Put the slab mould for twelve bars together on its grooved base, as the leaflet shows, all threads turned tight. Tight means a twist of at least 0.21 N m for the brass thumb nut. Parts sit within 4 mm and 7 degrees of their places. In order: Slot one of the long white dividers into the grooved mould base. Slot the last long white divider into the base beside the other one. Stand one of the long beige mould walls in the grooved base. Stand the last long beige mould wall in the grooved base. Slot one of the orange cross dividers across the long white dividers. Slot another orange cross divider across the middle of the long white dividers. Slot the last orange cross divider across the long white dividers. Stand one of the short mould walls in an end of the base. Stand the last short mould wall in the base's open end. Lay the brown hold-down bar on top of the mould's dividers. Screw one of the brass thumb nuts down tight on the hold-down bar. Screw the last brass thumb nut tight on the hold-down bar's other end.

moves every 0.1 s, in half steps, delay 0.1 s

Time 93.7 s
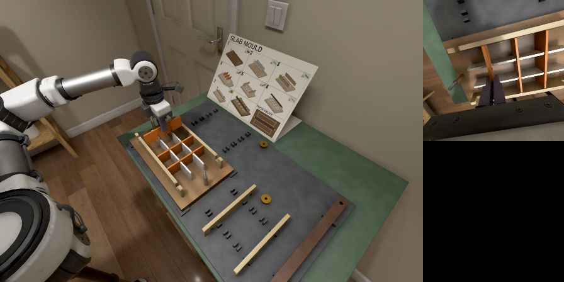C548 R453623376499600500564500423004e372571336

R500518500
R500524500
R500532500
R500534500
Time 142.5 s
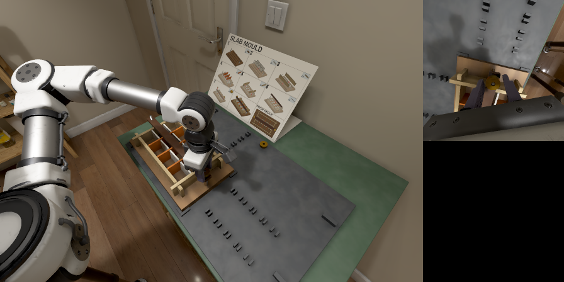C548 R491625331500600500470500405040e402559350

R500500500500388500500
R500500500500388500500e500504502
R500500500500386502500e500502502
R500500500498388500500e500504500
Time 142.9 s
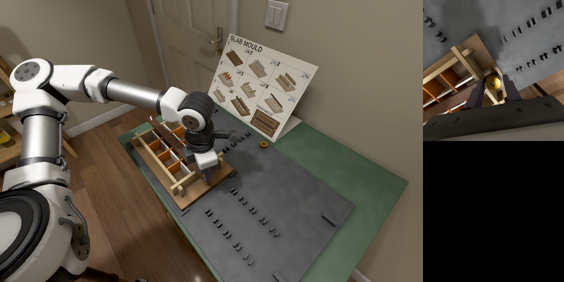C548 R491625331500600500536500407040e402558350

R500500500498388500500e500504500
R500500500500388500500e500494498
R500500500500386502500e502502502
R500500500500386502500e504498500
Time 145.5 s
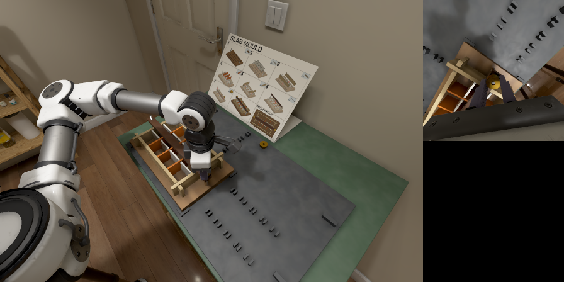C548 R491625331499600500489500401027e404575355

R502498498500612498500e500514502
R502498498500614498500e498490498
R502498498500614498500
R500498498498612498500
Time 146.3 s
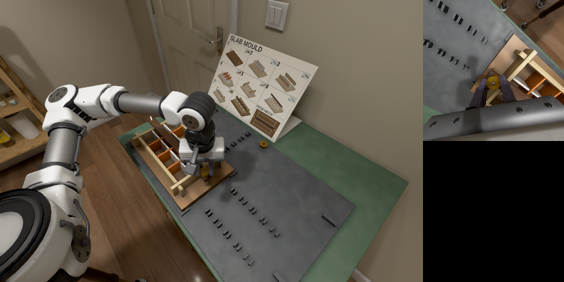C548 R491625331499600500400499509027e404578355

R500498498500612498500e496486496
R500498498500612500500
R500498500500612500500
R500498500500614500500
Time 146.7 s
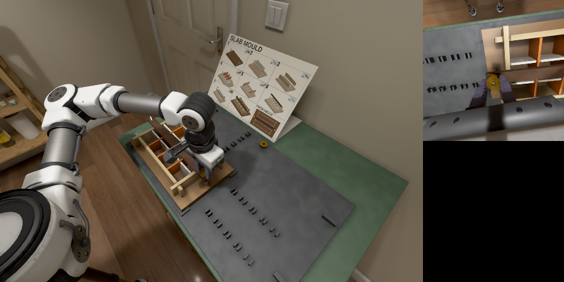C548 R491625331500600500435499576027e404578355

R498498500500606498510
R498498500500576498509
R498498502500540500500
R498498502500516500500
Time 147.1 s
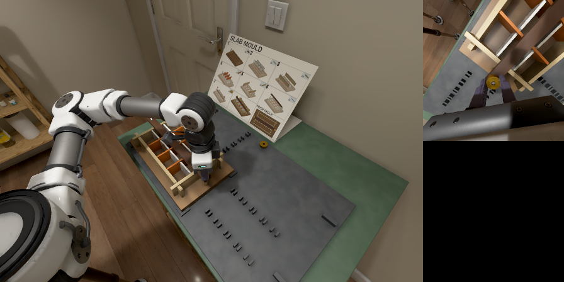C548 R491625331500600500498500600027e405584356

R498498502500504500500
R500500500
hold
hold
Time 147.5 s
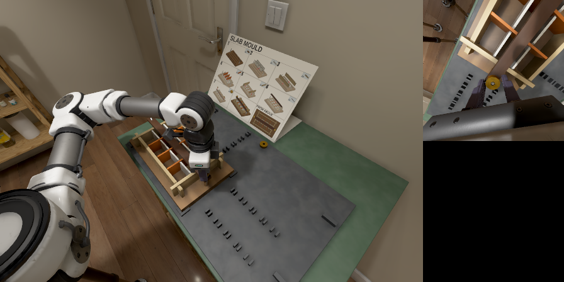C548 R491625331500600500505500600036e405584356

hold
hold
R500500500500454500504
R500500500500406500500
R500500500500380500500
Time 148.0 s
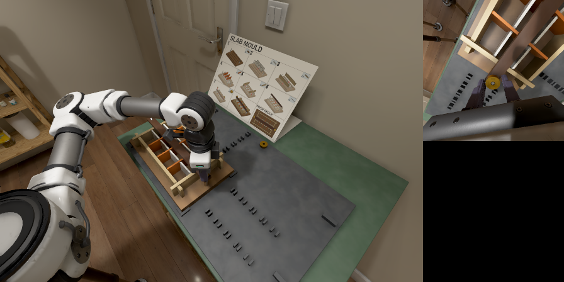C548 R491625331500600500496500600036e405583356

R500500500498380500500
R500500500498380500500
R500500500498378500500
R500500498498378500500
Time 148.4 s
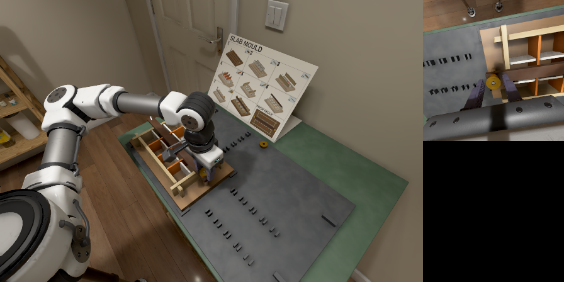C548 R491625331500600500424500565040e404577355

R500500498498378500500
R500500500500378502500
R500500500500378502500
R500498500500380500500
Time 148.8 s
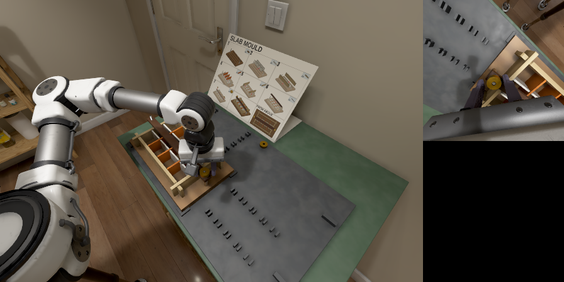C548 R491625331500600500401500486040e403570353

R500500500498380500500
R500500500498378500500
R502500500500378500500
R500500500500378500500e500482494
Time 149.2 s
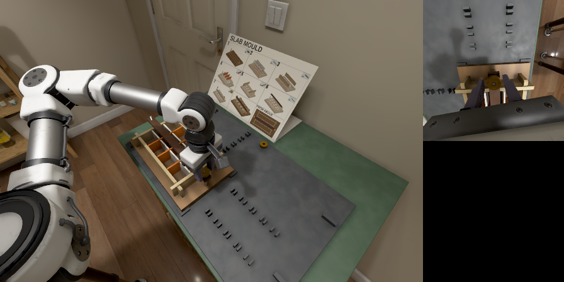C548 R491625331500600499444499417040e402562351

R500500498500380500500e500494498
R500500500498380500500e500508502
R500500500500378500500e500502500
R500500500500378500500e500498500
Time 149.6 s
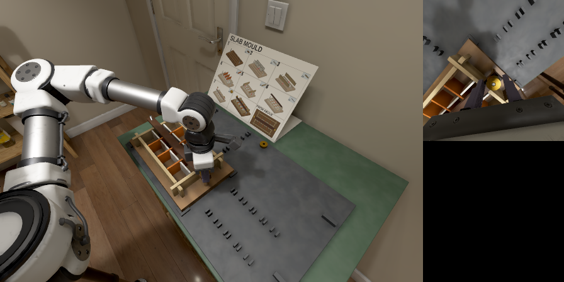C548 R491625331500600500523500403040e402559350

R500500500500378500500e498504502
R500500500498378500500
R500500500498378500500e498508502
R500500500500380502500e502498500
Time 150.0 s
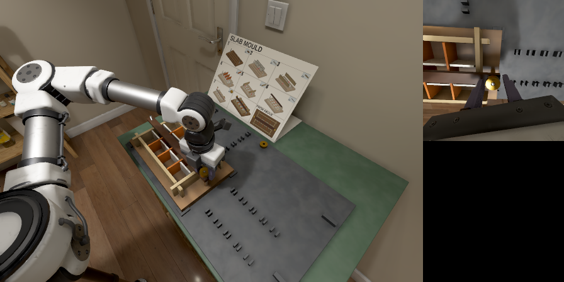C548 R491625331500600500588500453040e402559350

R500500500500380502500e502508504
R500500500500378502500e502498500
R500500498500384500475
R500500500500418500500
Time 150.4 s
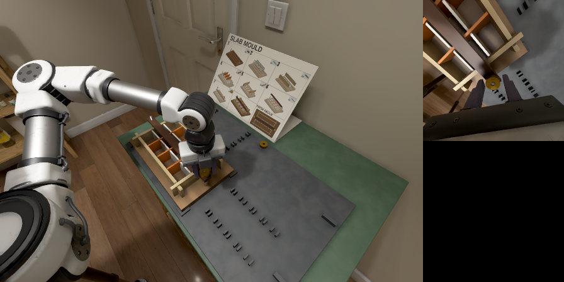C548 R491625331500600500594500534040e402559350

R500500500500458500500
R500500500500486500500
R500500500500496500500
hold
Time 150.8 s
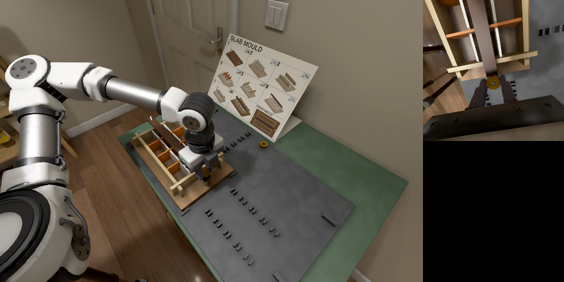C548 R491625331500600500574500567027e402556349

hold
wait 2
R500500500500546500500e500524510
R500500500500592500500
R500500502500620498500
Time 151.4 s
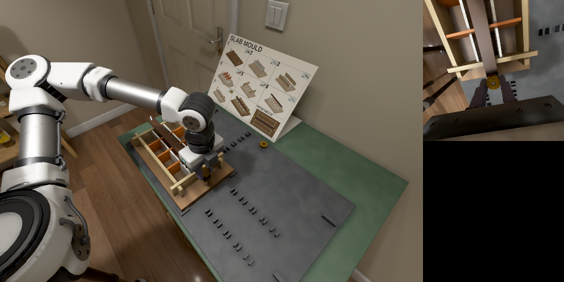C548 R491625331500600500580500560027e402557349

R502500502500622498500
R502500502500622498500
R502500502500620498500
R500498502502620498500
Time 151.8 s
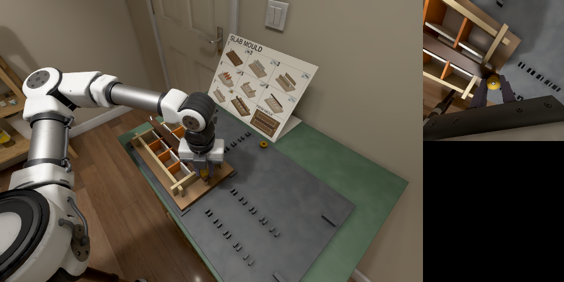C548 R491625331499600500598500481027e403566352

R500498502500622498500e502544510
R502498502500622498500
R502498502500622498500
R502498500500622498500
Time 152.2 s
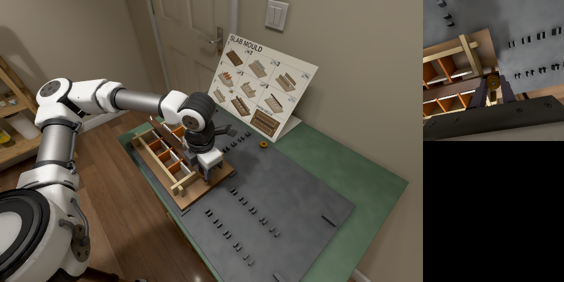C548 R491625331499600500552500415027e404574354

R500498500500622498500
R500498500500622498500
R500498500500622498500e498498498
R500498498500622498500
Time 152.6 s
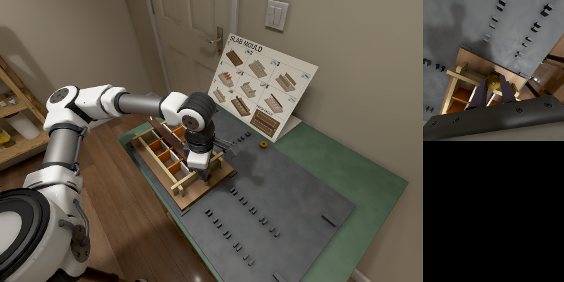C548 R491625331499600500471500404027e405580356

R500498498500620498500
R500498498500622498500e500494498
R502498498500622498500e496486498
R500498498500622498500
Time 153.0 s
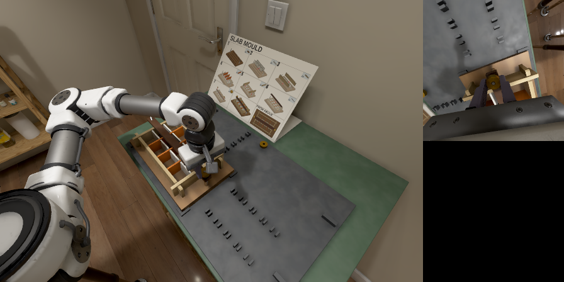C548 R491625331499600500410499457027e405580355

R500498500500622498500e500520502
R500498500500622498500e496496498
R500498498500622498500
R500498500500622498500e500508500
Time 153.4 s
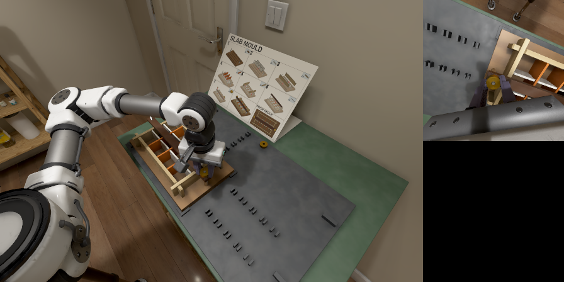C548 R491626331499600500408499538027e405579355

R500498500500622498500e496494498
R500498500500620498500e494492498
R500498500500614498510
R500498500500582500509
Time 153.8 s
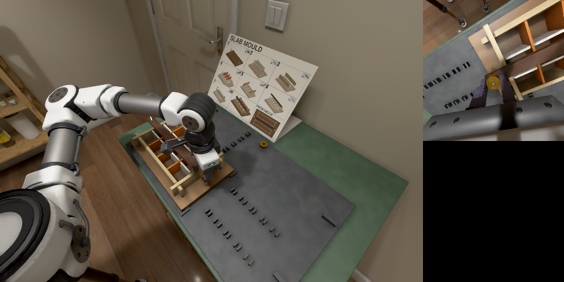C548 R491626331500600500466500594027e404578355

R498498502500544500500
hold
R500502500500504498500
hold
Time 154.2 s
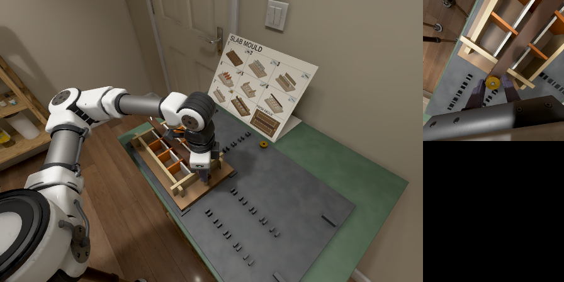C548 R491625331500600500505500600036e405581356

hold
hold
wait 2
R500500500500454500504
R500500500498408502500
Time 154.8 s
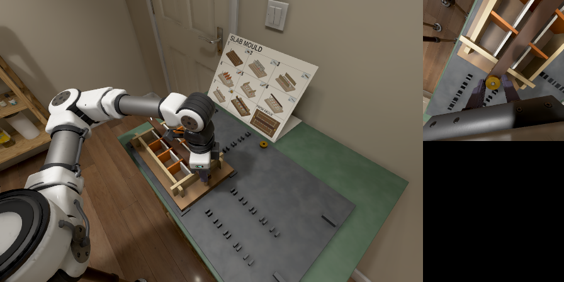C548 R491626331500600500505500600036e404581356

R500500500498380502500
R500500500498378500500
R500498498500378500500
R500498498500380500500
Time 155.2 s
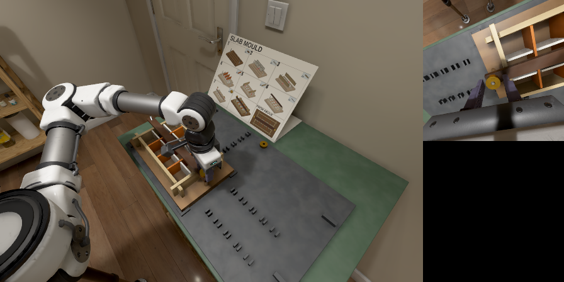C548 R491626331500600500438500579040e404576355

R500500500500380500500
R500502500498378500500
R500500500498378500500
R500500500498378500500
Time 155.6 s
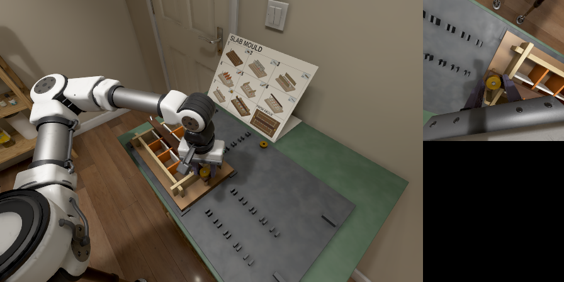C548 R491626331500600500400500507040e403568353

R500500500500378500500
R500500498500378502500
R500500498500380502500e502472492
R500500500498380500500e500490496
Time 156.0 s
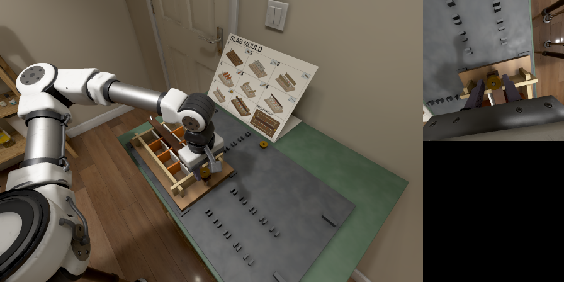C548 R491625331500600500428500431040e402560351

R500500500498378498500e498496496
R500500500500378500500e498506502
R500500500500378502500
R502500500500380500500e502508504
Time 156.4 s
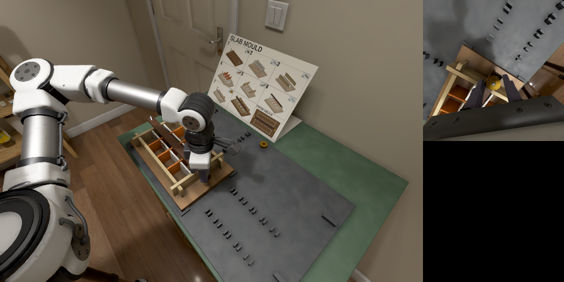C548 R491626331500600500503500400040e402559350

R500498500500378500500e500500500
R500500500500378500500e500508502
R500500502500378500500e498502500
R500500500500380500500e500500500
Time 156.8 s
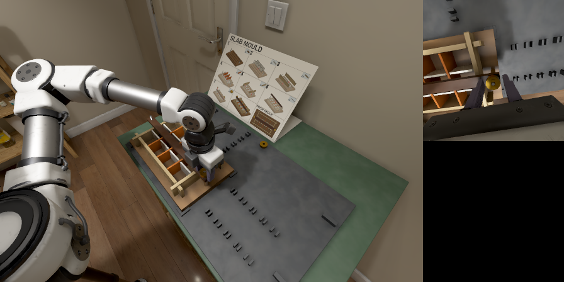C548 R491625331500600500577500436040e402559350

R500500500498380500500e500500500
R500500500498378502500e502492498
R500500500498378500500e502508502
R500500500500384500475e500502500
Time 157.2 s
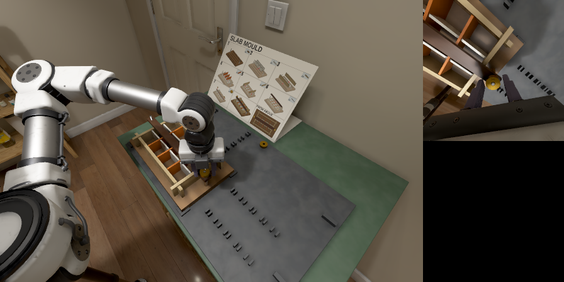C548 R491625331500600500599500513040e402559350

R500500498500418500500
R500500500500456502500
hold
hold
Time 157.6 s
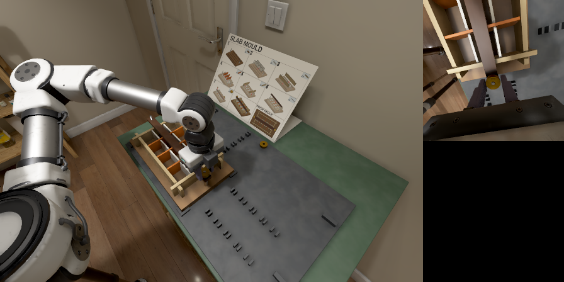C548 R491625331500600500575500566028e402558350

hold
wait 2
R500500500500546500500
R500500500500592498500
R500500502500620498500
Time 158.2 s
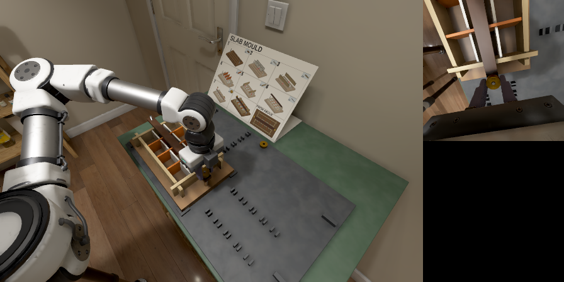C548 R491625331500600500580500560028e403559350

R500500502502622498500e502548514
R500500502502622498500
R500500500500620498500
R500500500500620498500
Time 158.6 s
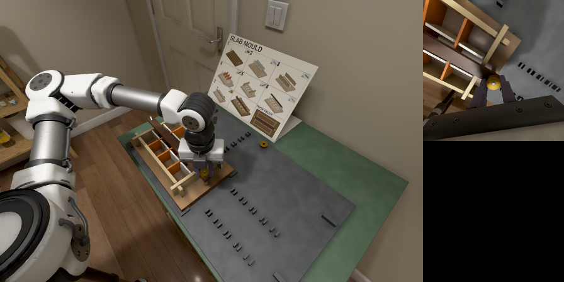C548 R491625331500600500598500481027e403568353

R502500500500622498500
R502500502500622498500
R500500502500622498500
R500500502500622498500
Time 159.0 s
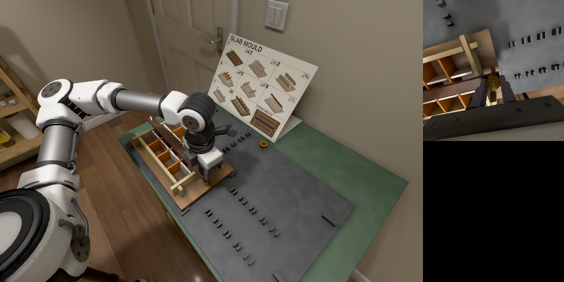C548 R491626331499600500552500415027e404574355

R500500500500622498500
R500500500500620498500e498516502
R500500500500620498500e498496498
R500500502500622498500
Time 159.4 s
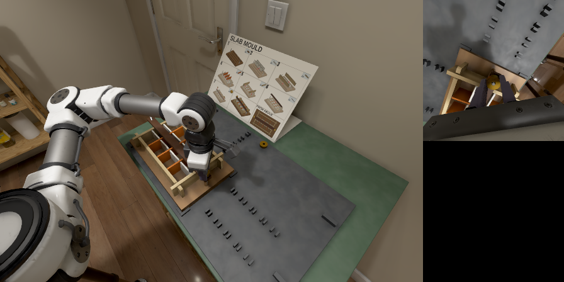C548 R491626331499600500472500404027e405579355

R500500502500622498500e500508500
R500500500500622498500e496492498
R500500500502622498500
R500500502502622498500
